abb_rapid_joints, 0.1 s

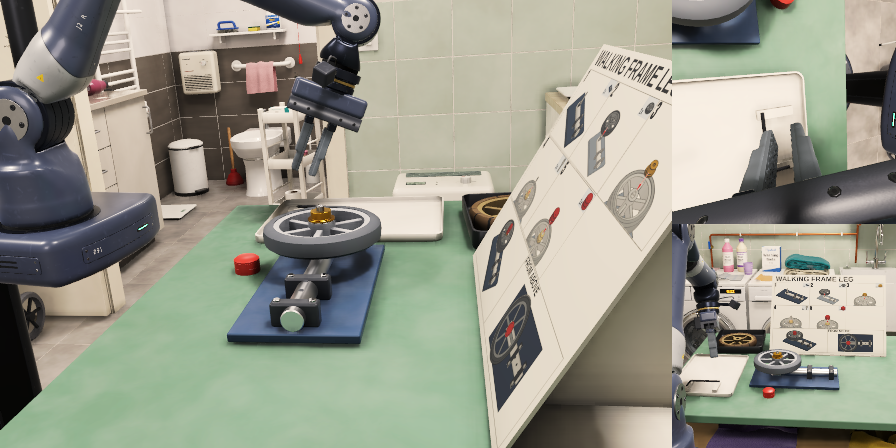R joints -14 45 70 -7 88 83, 493 84 955, -35 -22 -91, -85 -34 41, 16. Torso joints 498. Base. Camera 869 -825 1170, -33 89 -30, 94 32 -7
MoveAbsJ [-14.4,45.1,70.4,-7.1,87.8,83.1], vmax, fine, tool0;
g_MoveTo 16.2;
Set_torso [497.5];
Set_base [0.0,0.0,0.0];

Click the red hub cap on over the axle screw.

MoveAbsJ [-13.1,35.8,79.0,-11.5,80.7,72.0], vmax, fine, tool0;
Set_base [0.1,0.0,0.0];
